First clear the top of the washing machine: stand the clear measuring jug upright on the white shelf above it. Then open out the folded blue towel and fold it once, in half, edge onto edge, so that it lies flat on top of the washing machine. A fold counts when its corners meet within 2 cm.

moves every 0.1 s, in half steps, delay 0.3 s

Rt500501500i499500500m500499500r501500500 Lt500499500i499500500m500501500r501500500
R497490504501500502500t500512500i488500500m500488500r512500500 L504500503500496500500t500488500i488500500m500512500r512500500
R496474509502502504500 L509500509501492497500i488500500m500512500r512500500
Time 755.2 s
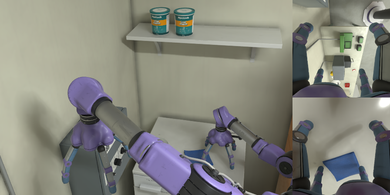C531 R585796584500600500412500453195t500390679i609500679m500609679r391500679 L454669433500600500588500547195t500610679i610500679m500390679r390500679

R492460515503504505500t500510500i489500500m500489500r511500500 L520498521502482495500t500489500i489500500m500511500r511500500
R489454517502506508500t500506499i490500499m500490499r510500499 L532500535501472493500t500494500i489500500m500511500r511500500
R479458520503508510500t500505500i489500500m500489500r511500500 L548504552501458488500t500495500i489500500m500511500r511500500
R469466523504508512500t500505500i489500500m500489500r511500500 L560506566500446482500t500495500i489500500m500511500r511500500
R461478525505510513500t500507500i488500500m500488500r512500500 L570512572498440479500t500494500i489500500m500511500r511500500
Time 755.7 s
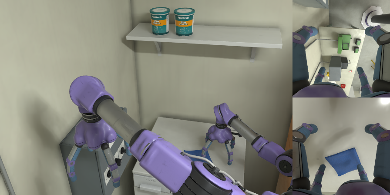C531 R584791586497600502411498454174t500403679i596500679m500596679r404500679 L457669436503600501583497555174t500597679i597500679m500403679r403500679

R456490523506510515500t500508500i489500500m500489500r511500500 L575516573495438478500t500493500i490500500m500510500r510500500
R453498523507510514500t500509500i489500500m500489500r511500500 L577520572493436474500t500492500i496500500m500504500r504500500
R450500522507510514500t500509500i488500500m500488500r512500500 L579526572491436471500t500491500i496500500m500504500r504500500
R450502522507510517500t500509500i488500500m500488500r512500500 L579530569489438470500t500494500i500500499m500500499r500500499
R450502522507510517500t500509500i488500500m500488500r512500500 L582532565485438467500t500491500i479500499m500521499r521500499
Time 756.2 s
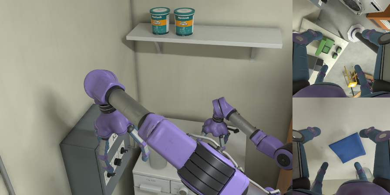C531 R574784592487599506408490462146t500414679i579500679m500579679r421500679 L474671453518598502545490589148t500587679i580500679m500420679r420500679

R454502520507510514500t500509500i490500500m500490500r510500500 L584534564481438465500t500498500i498500500m500502500r502500500
R459502517507508512500t500509500i495500500m500495500r505500500 L583538563478438462500t500496500i493500500m500507500r507500500
R473502512505506509500t500511500i496500500m500496500r504500500 L583538558476438459500t500501499i509500500m500491500r491500500
R488502507503502505500t500507500i499500500m500499500r501500500 L585538554472438456500
Rt500512498i480500496m500480496r520500496 L581538550469440453500t500501500
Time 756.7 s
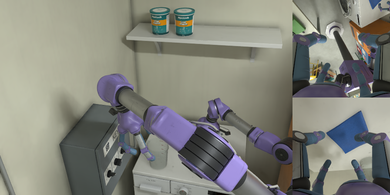C531 R561784598476596513407481469115t500428679i563500679m500563679r437500679 L496679471542590505488500599128t500577679i570500679m500430679r430500679

Rt500505500i499500500m500499500r501500500 L579538546466442452500
Rt500515497i481500495m500481495r519500495 L574536542464444449500
Rt500499501i509500502m500509502r491500502 L570532538463448447500
L563528534461452444500
Ri512500502m500512502r488500502 L558526533460454442500
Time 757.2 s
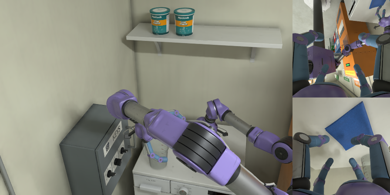C531 R559785599473595515407478470090t500443678i552500678m500552678r448500678 L520689486573567513445546570135t500577679i577500679m500423679r423500679

L552524529459456440500
L544522527459458440500
L535518522460460437500
L526516520464464436500
L517516518464466433500
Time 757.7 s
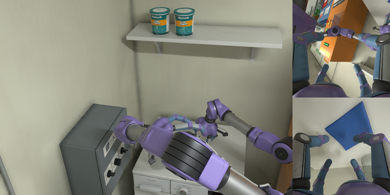C531 R559785599473595515407478470099t500440679i560500679m500560679r440500679 L536694495591532528462589524135t500577679i577500679m500423679r423500679

L508518516465466430500
L501518511469468428500
L492520506473468428500
L482524505475468427500
L476528501477468426500
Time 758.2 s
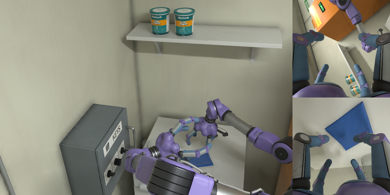C531 R559785599473595515407478470100t500440679i560500679m500560679r440500679 L540697500585489552519597488135t500577679i577500679m500423679r423500679

L471532497480470429500
L469534494485470433500
L468536492490470442500
L470536491492472450500
R500500500 L476534493493476461500
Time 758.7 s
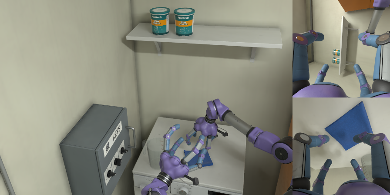C531 R559785599473595515407478470100t500440679i560500679m500560679r440500679 L532703501549457575577562486135t500577679i577500679m500423679r423500679

L481530494495480469500
L482528496495482473500
L481532499494480476500
L479538500494478476500
L480542501494476476500
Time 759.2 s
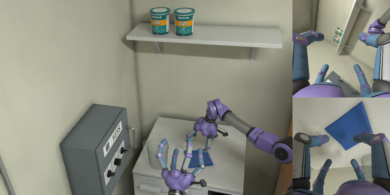C531 R559785599473595515407478470100t500440679i560500679m500560679r440500679 L525710499518449584594533500135t500577679i577500679m500423679r423500679

L480550513491474475500
L477558517488472477500
L477562521487474480500
L479564534483478484500
L482564543481484490500
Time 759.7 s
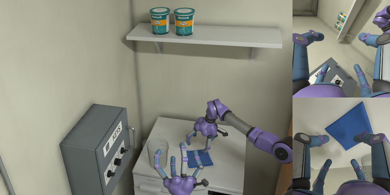C531 R559785599473595515407478470100t500440679i560500679m500560679r440500679 L520719499496453588598516513135t500577679i577500679m500423679r423500679

L485564553478490493500
L486570568474496493500
L487576582468500494500
L487580591465506494500
L485582592462510493500
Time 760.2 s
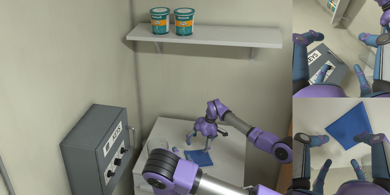C531 R559785599473595515407478470100t500440679i560500679m500560679r440500679 L515736510479470593596510525135t500577679i577500679m500423679r423500679

L482584591461510491500
L482584593460506489500
L475590602456502485500
L465596605450498483500
L464584594457488487500
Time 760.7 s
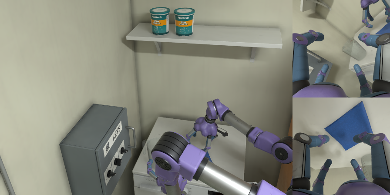C531 R559785599473595515407478470100t500440679i560500679m500560679r440500679 L510757530492503600599510507135t500577679i577500679m500423679r423500679

L475570586463482490500
L488550579475476500500
L506540571483474502500
L513530572
L523528569493474508500
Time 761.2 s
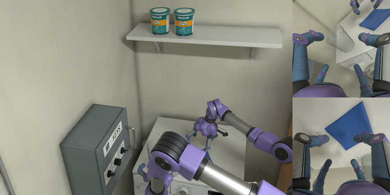C531 R559785599473595515407478470100t500440679i560500679m500560679r440500679 L501770537506531595600498494135t500577679i577500679m500423679r423500679

hold
hold
L500500500500500500500
hold
hold
hold
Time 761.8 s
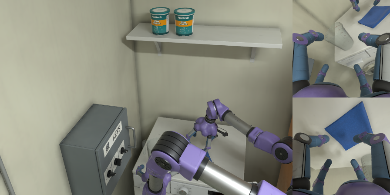C531 R559785599473595515407478470100t500440679i560500679m500560679r440500679 L499771537506535593600496495135t500577679i577500679m500423679r423500679

hold
L506496481
L513490461
L519484438
L524482426499502498500
L526484430
L523486440
L519488447
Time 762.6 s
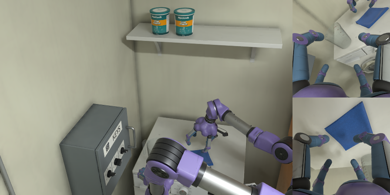C531 R559785599473595515407478470100t500440679i560500679m500560679r440500679 L502769528506535593600497495135t500577679i577500679m500423679r423500679

L516488453
L514490459499502498500
L511494474
hold
hold
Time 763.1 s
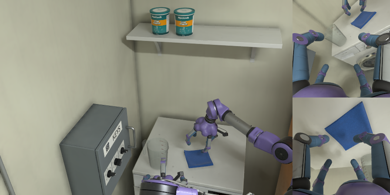C531 R559784599473595515407478470100t500440679i560500679m500560679r440500679 L507765513507536593600496494135t500577679i577500679m500423679r423500679

hold
hold
hold
hold
L499500498
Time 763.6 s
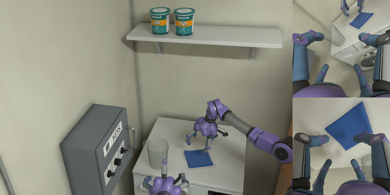C531 R559785599473595515407478470100t500440679i560500679m500560679r440500679 L508765511507536593600495494135t500577679i577500679m500423679r423500679

L498500496
L497498495
L497498495
L496498493
L496498493501500502500
L496498493
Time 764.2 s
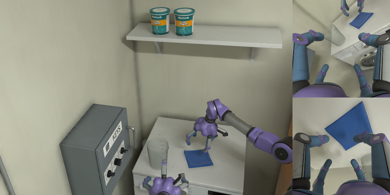C531 R559785599473595515407478470100t500440679i560500679m500560679r440500679 L508765510507536593600495494135t500577679i577500679m500423679r423500679

L496498493
L496500493
L496500493500498500500
L497500495
L500500496
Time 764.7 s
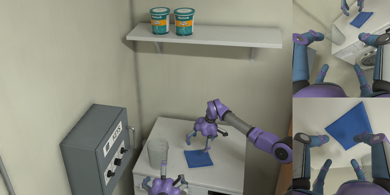C531 R559785599473595515407478470100t500440679i560500679m500560679r440500679 L507764508507536593600496494135t500577679i577500679m500423679r423500679

L501500497503498501500
L502500499
L504502500
L505502504
L506500508501498502500
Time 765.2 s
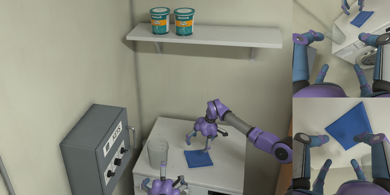C531 R559785599473595515407478470100t500440679i560500679m500560679r440500679 L506764507506535594600497495135t500577679i577500679m500423679r423500679

L507502510
L506500508
L505500509500498500500
L507500512
L508500511501498502500
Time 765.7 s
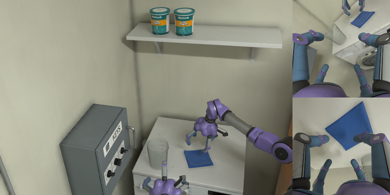C531 R559785599473595515407478470100t500440679i560500679m500560679r440500679 L508764509504534594600498496135t500577679i577500679m500423679r423500679

L507500512501498502500
L506500511
L506498511500498500500
L505498509
L504498507500498500500
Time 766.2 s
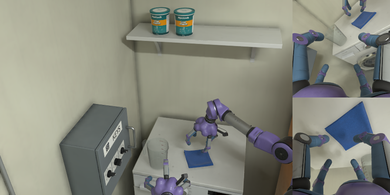C531 R559785599473595515407478470100t500440679i560500679m500560679r440500679 L509764512503534594600498498135t500577679i577500679m500423679r423500679

L503498505
hold
L501500502
hold
hold
